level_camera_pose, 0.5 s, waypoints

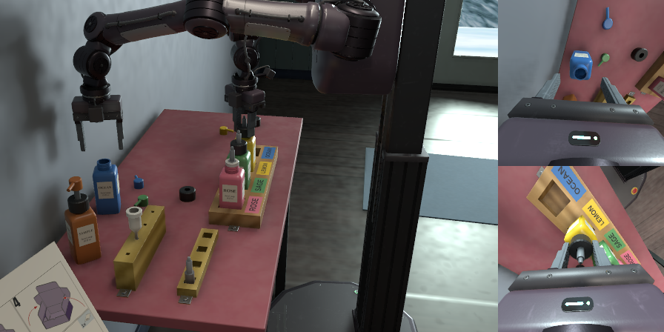R -7 610 1439, 0 100 0, 70 0 -72, 43. L -354 580 1263, 0 100 0, 99 0 12, 79. Base. Camera 762, 0 45 89, 100 -1 0
R498653610500600500570500428043 L411645566500600500599500512079 B500500500

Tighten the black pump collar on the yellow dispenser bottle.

R498653610500600500564500423055 L411645566500600500599500511079
